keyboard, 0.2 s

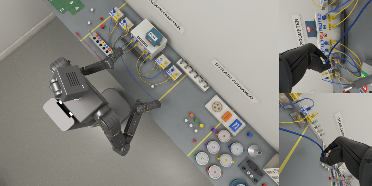R 147 1267 82, 47 87 -16, 79 -34 51, 4, tips 13 28 105, 13 50 106, 6 38 55, -8 35 49, -18 34 45. L -174 1267 537, -21 66 73, -94 6 -33, 3, tips 12 -29 104, 13 -52 105, 6 -37 56, -8 -35 50, -18 -34 45. Base. Camera 1428, 0 99 14, 100 0 0

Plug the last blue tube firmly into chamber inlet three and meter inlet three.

R> a1 r1 w1 x4 L> a1 w1 x3 B 0 43 0.0
